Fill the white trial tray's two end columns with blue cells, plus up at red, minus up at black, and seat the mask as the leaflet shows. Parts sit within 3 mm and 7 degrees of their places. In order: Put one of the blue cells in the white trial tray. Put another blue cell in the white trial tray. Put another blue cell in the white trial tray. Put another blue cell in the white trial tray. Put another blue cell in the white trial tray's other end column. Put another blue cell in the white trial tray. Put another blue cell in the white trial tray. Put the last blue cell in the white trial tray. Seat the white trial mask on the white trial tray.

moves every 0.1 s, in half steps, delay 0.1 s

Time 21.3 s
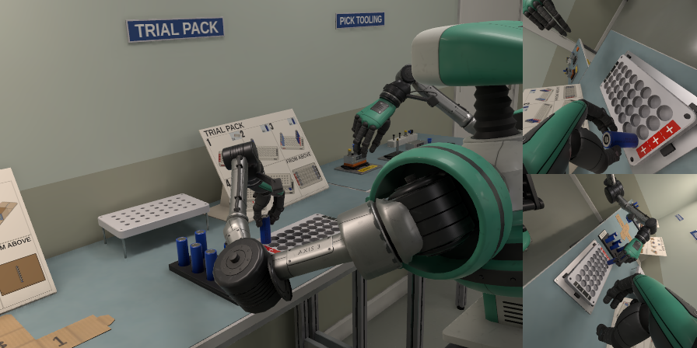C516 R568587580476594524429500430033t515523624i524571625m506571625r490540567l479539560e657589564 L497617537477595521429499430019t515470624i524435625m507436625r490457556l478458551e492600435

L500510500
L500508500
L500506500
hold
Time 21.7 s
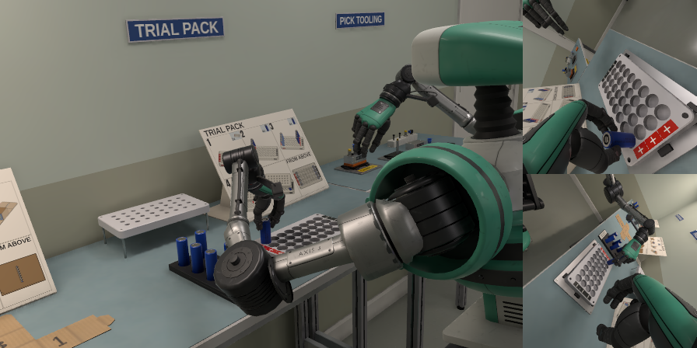C516 R568587580476594524429500430033t515523624i524571625m506571625r490540567l479539560e657589564 L497619537477595521429499430019t515470624i524435625m507436625r490457556l478458551e492601434

hold
L500500500500498500500t502486495i499507498m499507497
L500500500500496500500t501494498i500503499m500503499
L500498500500494500500t500501500i500499500m500499500
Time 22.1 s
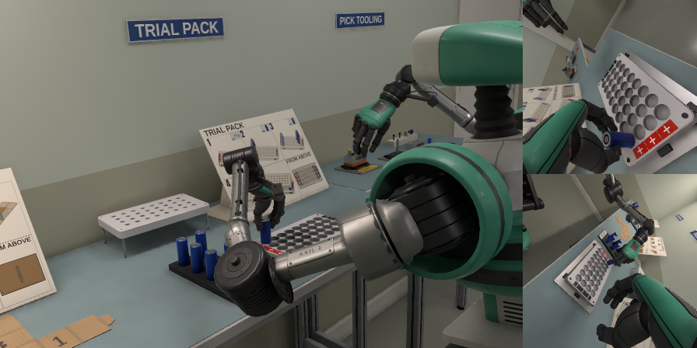C516 R568587580476594524429500430033t515523624i524571625m506571625r490540567l479539560e657589564 L497619537477595521429499429019t516470624i524435625m506436625r490457556l478458551e492601434

L501498498500494500500t500501500i500499500
L501498498500494500500t500502500i500498500m500498500
L501496498500494500500t500502500i500498500m500498500
L500480500t500503500i500497500m500496500
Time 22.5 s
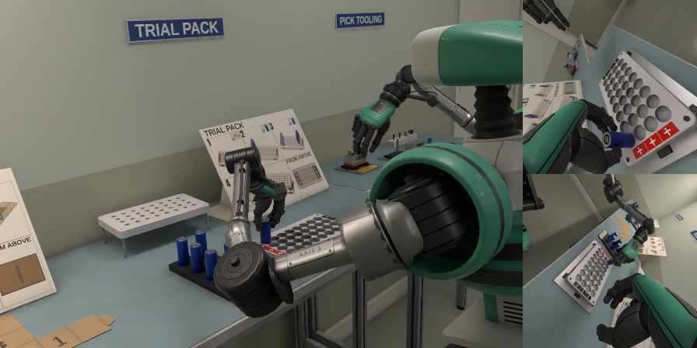C516 R568587580476594524429500430033t515523624i524571625m506571625r490540567l479539560e657589564 L497618537476595520433499426024t515472624i524433625m507433625r490457556l478458551e492601434

L499462497
L496448482500496500500t500503500r500501502l500501501
L490446459500490500500r500502504l500502504
L483468430500482500500r500503505l500501503
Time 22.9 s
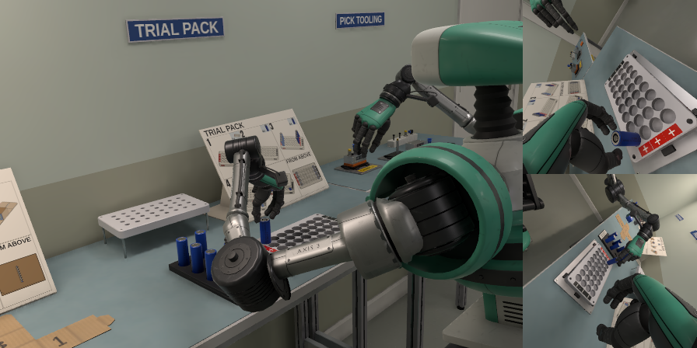C516 R568587580476594524429500430033t515523624i524571625m506571625r490540567l479539560e657589564 L496610533475595519435499424030t515475624i524430625m507430625r490458558l478459552e491598432

L476494408500478500500r500501506l501501505
L473512397500476500500i500499500l501501504
L472512399501476498500r500500504l501501504
L475512406501476498500
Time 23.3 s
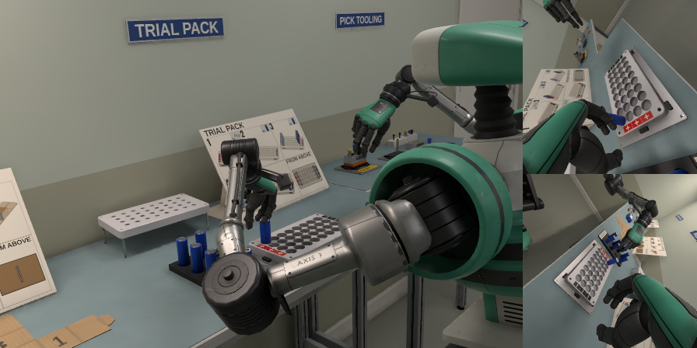C516 R568587580476594524429500430033t515523624i524571625m506571625r490540567l479539560e657589564 L491610514472595516448500414031t515476624i524430625m507430625r490459564l479461558e490597411

L478512414498478499500r500500502l500500502
L483510430498484499500r500500501l500500501
L488506451498490499500
L492502476
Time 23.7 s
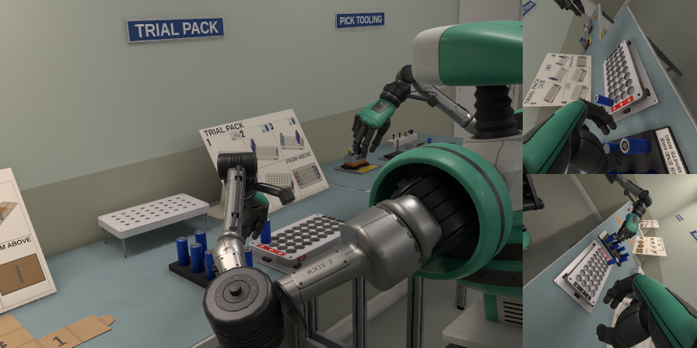C516 R568587580476594524429500430033t515523624i524571625m506571625r490540567l479539560e657589564 L487612500471595513459500409031t515476624i524429625m507430625r490460566l479461560e492592394

Le500490491
L500500500
L500500500500498500500
hold
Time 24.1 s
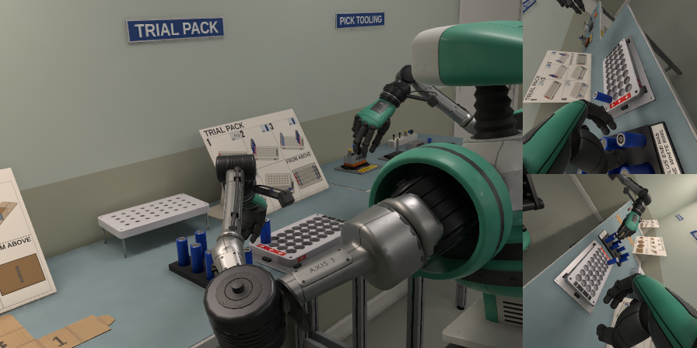C516 R568587580476594524429500430033t515523624i524571625m506571625r490540567l479539560e657589564 L487612499471595512460500409031t515476624i524429625m507430625r490460566l479461560e492591393

L500500500500500500500
L500510500
L501526503
L501540503t500496500i500505500m500505500
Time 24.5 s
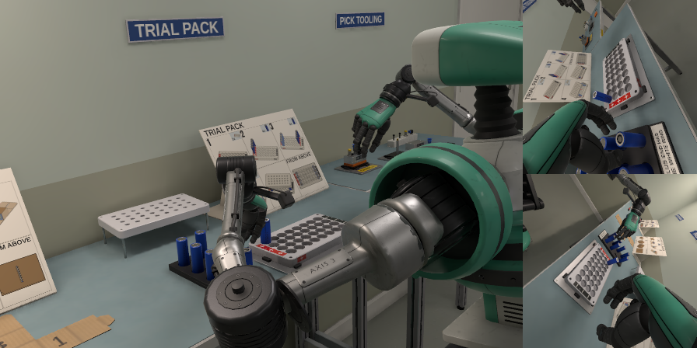C516 R568587580476594524429500430033t515523624i524571625m506571625r490540567l479539560e657589564 L487614499471595512460500409031t515476624i524429625m507430625r490460566l479461560e493591392

L501544503t500491500i500511500m500510500
L500534500t500498500i499501500m500501500
Lt500492499i499503499m500503499r500500498l500500498
L501506498t502485495i498505497m499505497r500500497l501500497
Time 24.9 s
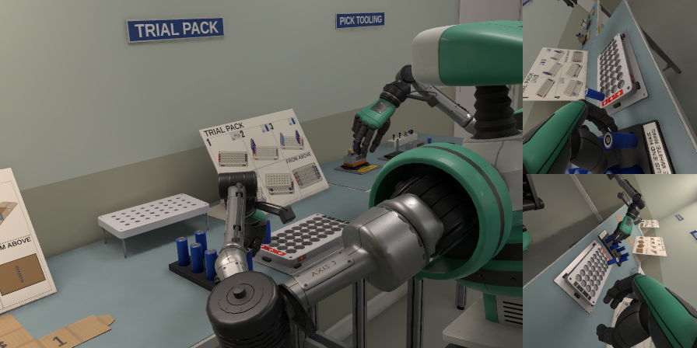C516 R568587580476594524429500430033t515523624i524571625m506571625r490540567l479539560e657589564 L487621499471595512460500409022t515472624i524434625m507434625r490460566l479461559e494593391

Lt502482495i499509498m499508497
L500490500t502484495i499508498r500500497l501499497
L500468500t502484495i499510498m500509497r500500497
L507456517501504498500t501484495l500500498
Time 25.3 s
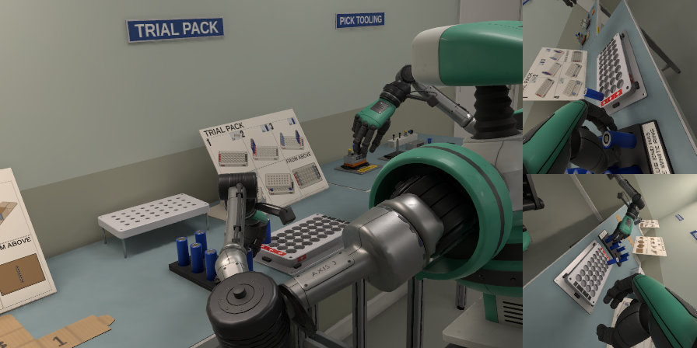C516 R568587580476594524429500430033t515523624i524571625m506571625r490540567l479539560e657589564 L487619499471595512460500409019t515469623i524435625m506436625r490460561l479460555e493592392

L523458546499516497500i499510497m500509497r500500497l500500498
L538474574497526496500
L545488594497532496500r500499497l500499498
L548498598499534497500
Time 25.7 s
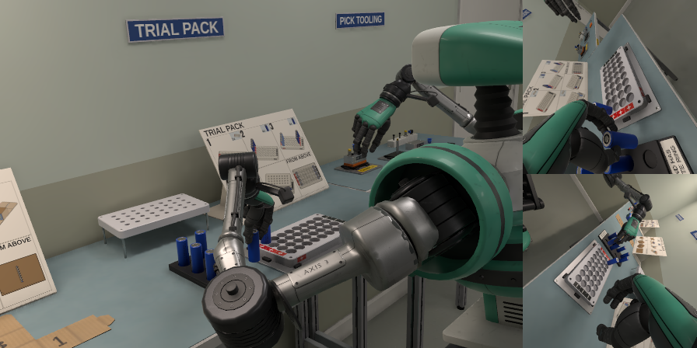C516 R568587580476594524429500430033t515523624i524571625m506571625r490540567l479539560e657589564 L493613512476596515446500416019t515469624i524436625m506436625r490460559l479460553e490598409

L549500596499534497500
L541500581499528497500t501483495r499499498l500499499
L531500561499522497500
L519502537500514500500
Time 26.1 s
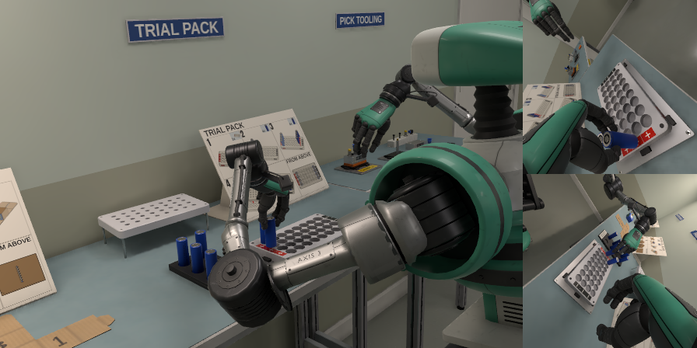C516 R568587580476594524429500430033t515523624i524571625m506571625r490540567l479539560e657589564 L502614529481597518431500428019t515470624i524436625m506436625r490458556l478459552e491600429

Lr500498499l500499499
hold
hold
hold
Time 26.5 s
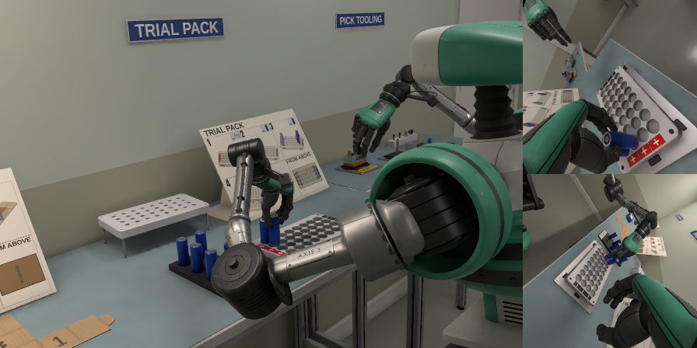C516 R568587580476594524429500430033t515523624i524571625m506571625r490540567l479539560e657589564 L503614531481596519429500430019t515470624i524436625m506436625r490457556l478458551e492600431

hold
L499502502503500499500
L498504504
L497506505502500501500
L497506505
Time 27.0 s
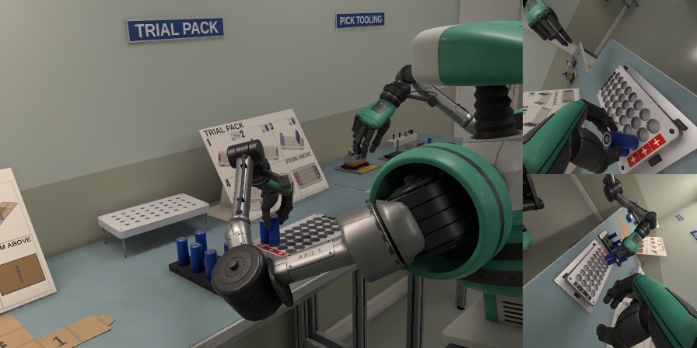C516 R568587580476594524429500430033t515523624i524571625m506571625r490540567l479539560e657589564 L502614531482596520429501430019t515470624i524436625m506436625r490457556l478458551e492601431

L498508504502500501500
L499510502
L500510500
L501510498
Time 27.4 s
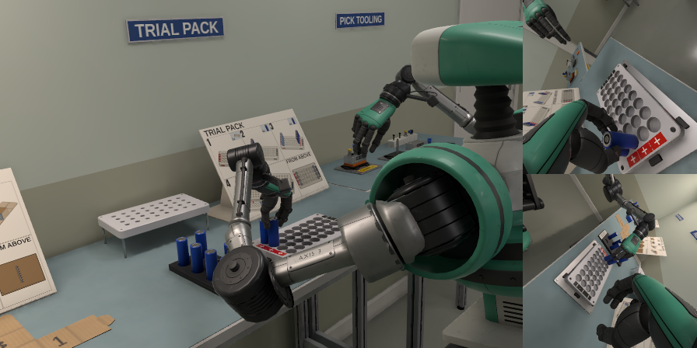C516 R568587580476594524429500430033t515523624i524571625m506571625r490540567l479539560e657589564 L502616532481596521428501430019t515470624i524436625m506436625r490457556l478458551e492602431

L501508498
L500508500
L500504500
hold
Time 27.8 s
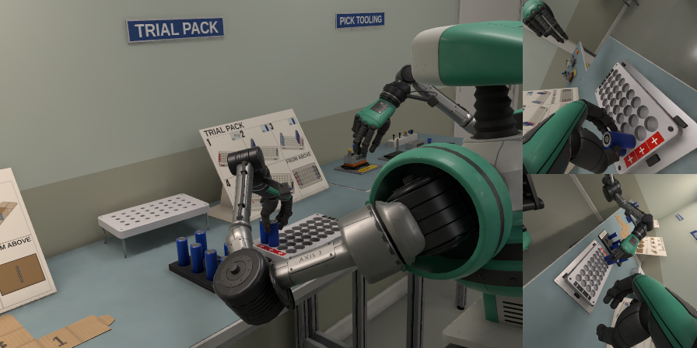C516 R568587580476594524429500430033t515523624i524571625m506571625r490540567l479539560e657589564 L502618532481596521429501430019t515470624i524436625m506436625r490457556l478458551e492602430

hold
L500500500500498500500t501491498i499504499m500504499
L500500500500496500500t499500500i500501500m500501500
L501500498500494500500t500501500i500499500m500499500
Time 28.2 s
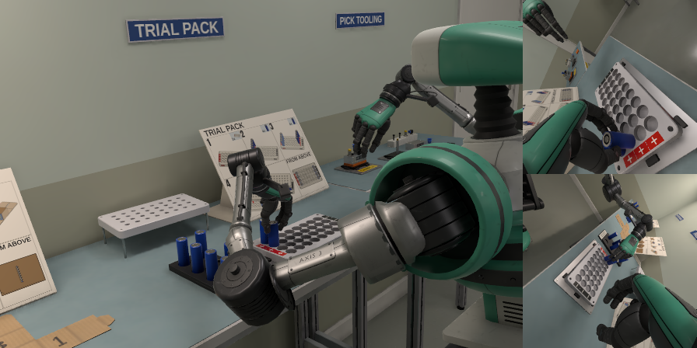C516 R568587580476594524429500430033t515523624i524571625m506571625r490540567l479539560e657589564 L502618532481596521429501429020t515471624i524435625m506436625r490457556l478458551e492602430

L501500498500494500500t500501500i500498500m500498500
L500498500500494500500t500501500i500497500m500498500
L500494500500494500500t500502500i500497500m500497500
L500476500t500503500i500497500m500497500
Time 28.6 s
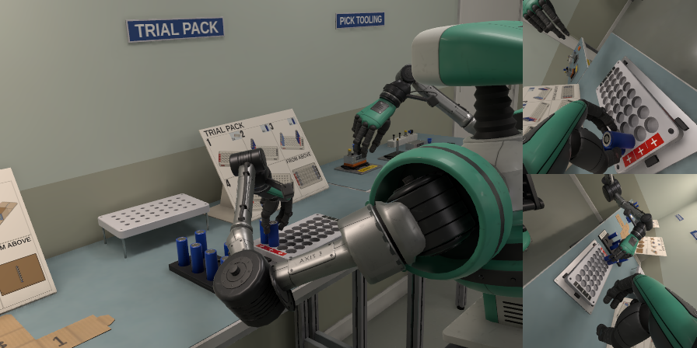C516 R568587580476594524429500430033t515523624i524571625m506571625r490540567l479539560e657589564 L502618532480596520432501426025t514472624i524432625m506433625r490457556l478458551e492602430

L497456496500496500500t500504500r500501502l500501501
L482440482501492503500m500498500r500502506l501503503
L463442463501486503500t501502500r500502504l501502506
L440468439501478503500r500503504l501501503e483478437
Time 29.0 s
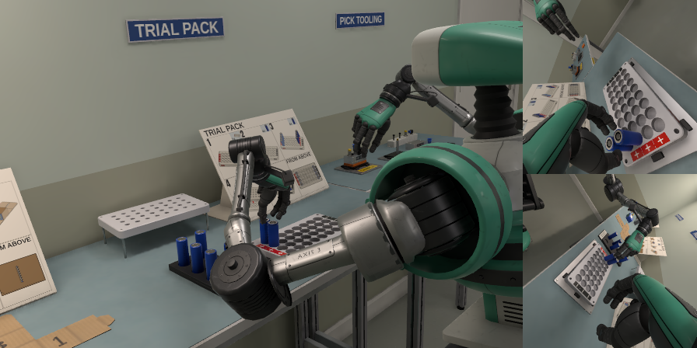C516 R568587580476594524429500430033t515523624i524571625m506571625r490540567l479539560e657589564 L499608529478596519437501423031t515476624i524430625m506430625r490459560l478460554e490598428

L426500427503472504500r500502504l500500502
L421520422502470505500l500500502
L426524430500472504500
L441520444500476504500r500500502
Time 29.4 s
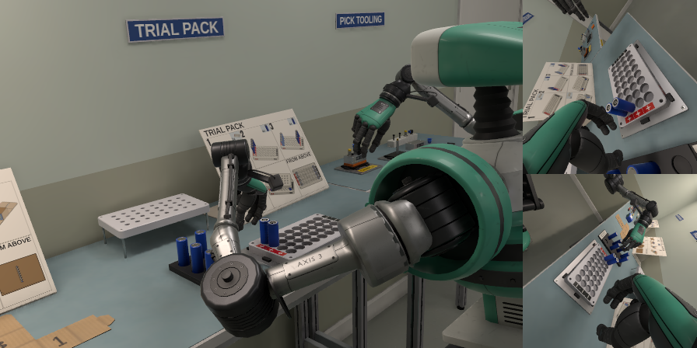C516 R567587580476594524429500430033t515523624i524571625m506571625r490540567l479539560e656589564 L483610514472595515453500412031t515476624i524430625m506430625r490461564l478460557e489596411

L460514461501484503500l500500502
L480506478501492503500r500499501
Lr500499501
hold
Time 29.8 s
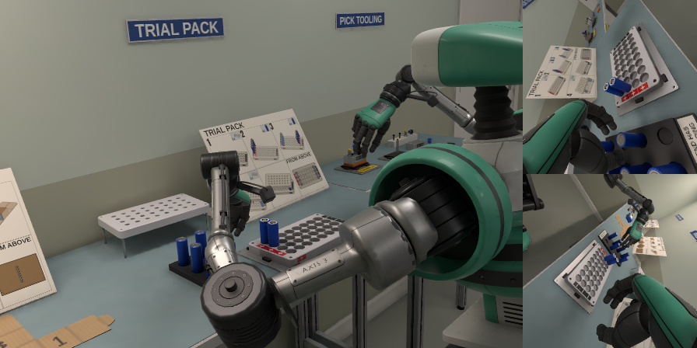C516 R568587580476594524429500430033t515523624i524571625m506571625r490540567l479539560e657589564 L478612508469594514460500408031t515476624i524430625m506430625r490460565l478460559e490595404

hold
Ll501501501
L500502500
L499518502
L498536504499500497500t500498500i500503500m500503500
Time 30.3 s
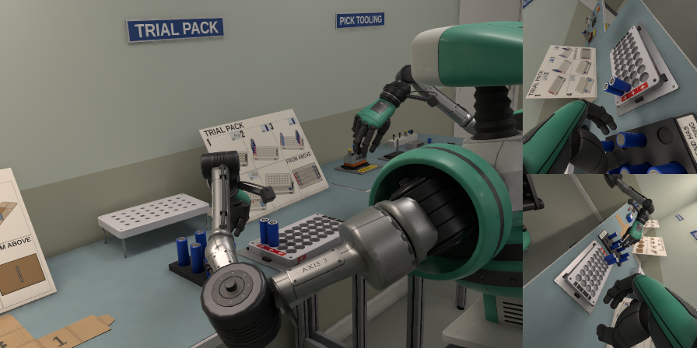C516 R568587580476594524429500430033t515523624i524571625m506571625r490540567l479539560e657589564 L478612508469594513460500408031t515476624i524430625m506430625r490460566l479461560e490596404

L500544504t500492500i500508500m500508500
L499540502t500498500i499501500m500501500
L500526500t500492498i499503499m500503499r500500499l500499499
Lt501485496i499507498m500506497r500500497l500500497
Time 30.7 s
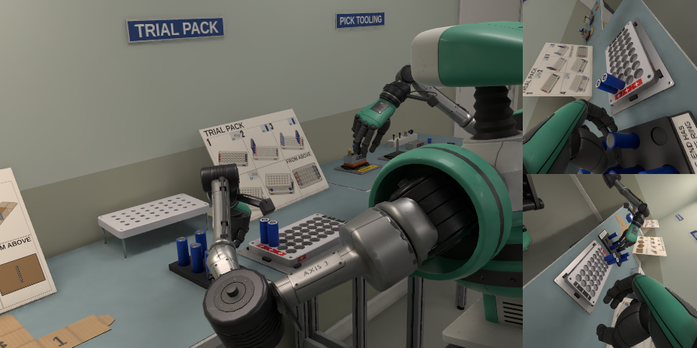C516 R568587580476594524429500430033t515523624i524571625m506571625r490540567l479539560e657589564 L478620509470595513460500409024t515472624i524434625m506434625r490460566l479461560e491598403

Lt502481494i499510497m500510496l501500497
R498500499t500499500i500501500m500501500 L500496500t502483495m500509497r500500497l501500497
R490498493492506503500 L500478500i498509497r500500497l501499497
R480496483480510508500 L500452500r500500497
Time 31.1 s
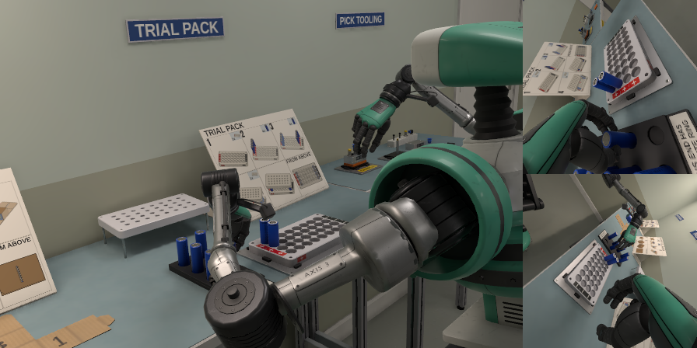C516 R567587580476594524428500430033t515523624i524571625m506571625r490540567l479539560e656589564 L478621509470595513460500409019t515469624i524435625m506435624r490460562l479461556e491598403

R467496473467516512500 L502420501501498498500r500500497l500500498
R457496466459520514500 L504402502503496495500i499509498r500500497l500500498
R451496460453524516500 L511402506508492480500
R447494459450524517500 L518420509515488463500
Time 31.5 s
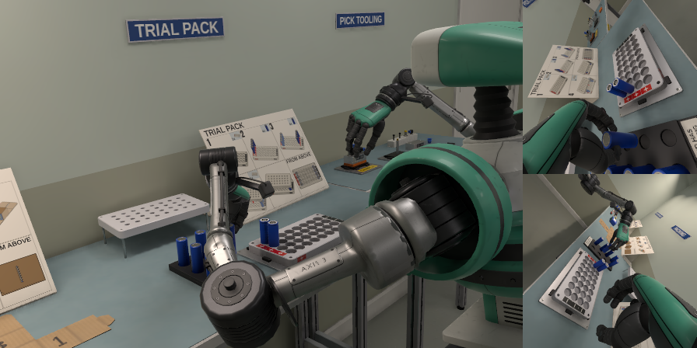C516 R560586574471595505421479442034t515522624i524572625m506571625r490540567l479539560e654594564 L478605509472595514461502408019t516470624i523435625m506436625r490460559l479460553e489594408

R446496456450524519500 L523444512521484452500r500499498l500499498e502500501
R446496456450526519500 L523466512522484450500
R449496455450526519500 L525478513523482449500
R448498457450526519500e507538483 L525482513524482447500r499498499l500499499
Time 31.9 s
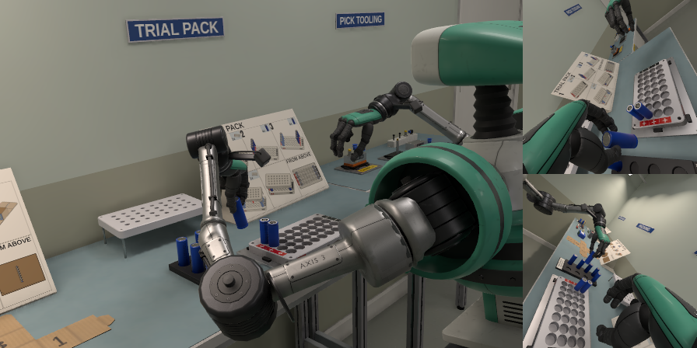C516 R549585564458588478417453469035t515522624i524572625m506572625r490540567l479539560e653601561 L484595512501597526476525406019t515470624i524436625m506436625r491459557l479459551e490596407

R448500457450524519500e506538480 L525480513524482447500
R446502456450524519500 L525482513523482449500
R447500454450526519500 L527482514523482449500
R448500452450526519500 L527484512523482449500
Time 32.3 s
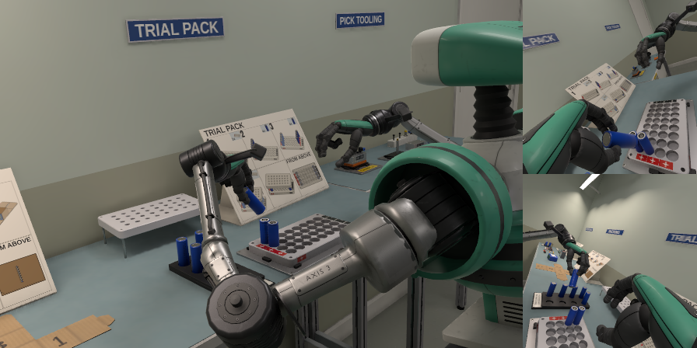C516 R538584554443571458421438502035t515522624i524572625m506572625r490540567l479539560e654608557 L490591516530585542501544410019t515470624i524436625m506436625r490458556l478458551e493602403

R448500452450526517500 L527484512523482449500
R448502452450526517500 L527486514523482449500
R450502453452526518500 L528486515522484446500e525532479
R454502455455522517500 L529486513522484446500
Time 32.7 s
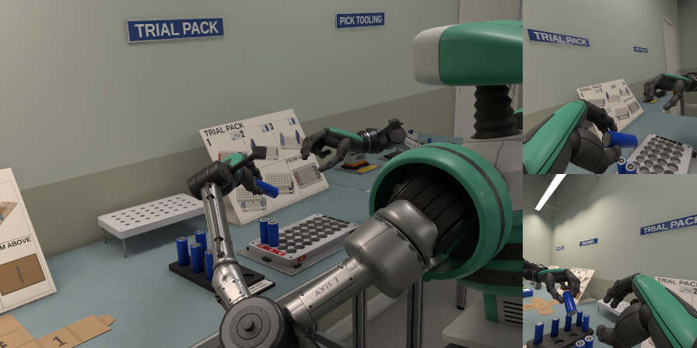C516 R527583544428547449432437538035t515522624i524572625m506572625r490540567l479539560e652615552 L496587519551562559529552420019t515470624i524436625m506436625r490458556l478458551e498608399

R463500463464518513500 L529486513522482450500
R474500473475514509500 L527488512520484454500
R486500488486508506500 L524490510517488464500
L519492508512490473500
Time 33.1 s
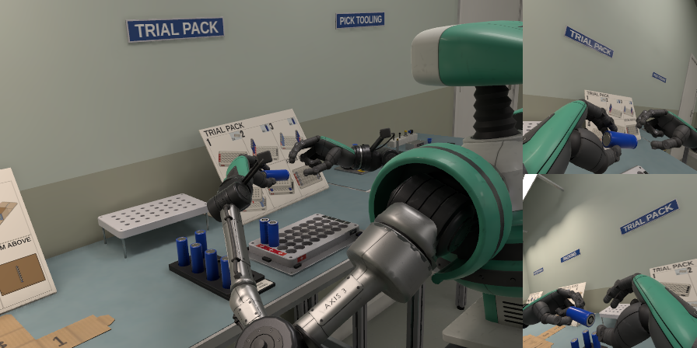C516 R520582538419529449443443559035t515522624i524572625m506572625r490540567l479539560e645626544 L502583523560534572555549432019t515470624i524436625m506436625r490458556l478458551e503613396

hold
L504498502503498495500
hold
hold
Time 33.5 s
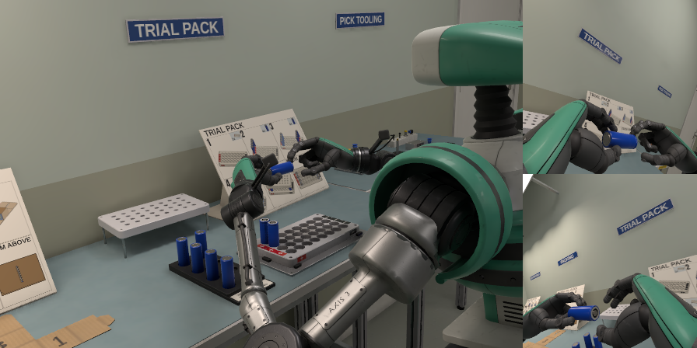C516 R520582538419528449443443560035t515522624i524572625m506572625r490540567l479539560e645627543 L504582524560525576561546436019t515470624i524436625m506436625r490458556l478458551e503614395

R492498489497500501500
R482496479494498503500
R474496473
R474496473t500503500i500497500m500497500
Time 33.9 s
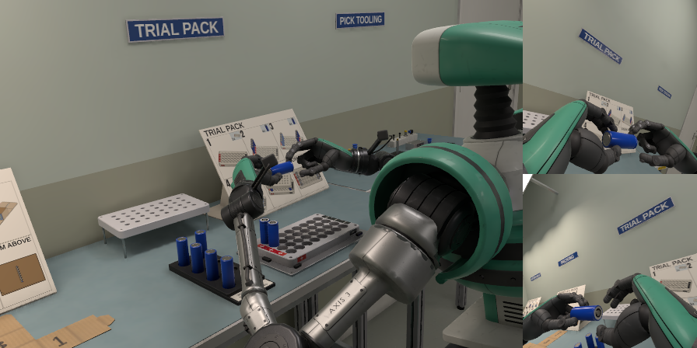C516 R517582535419525448444444561035t515522624i524572625m506572625r490540567l479539560e641629541 L504582524560525576561546436019t515470624i524436625m506436625r490458556l478458551e503614395

R476498474499500502500t500509500i500491500m500491500
R480498478t500504500i500496500m500497500
R488498489t500507499i499497499m500497499r500501498l500500499
Rt501512496i499495498m500495497r500500497l500500497
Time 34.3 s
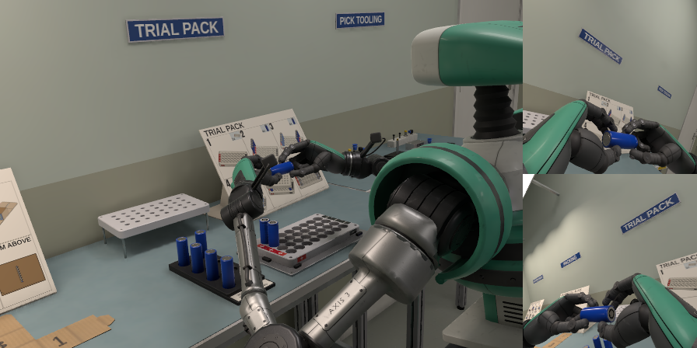C516 R513581531418524447444444561023t515528624i524566625m506566626r490540567l479539560e635631538 L504582523560525576561546436019t515470624i524436625m506436625r490458556l478458551e503614395

Rt502519494i499491497m500491496
R501500498i499492498r500500497l501500497
Rt501516495i499491498m500491497r500500497
Rr500500497l501501498
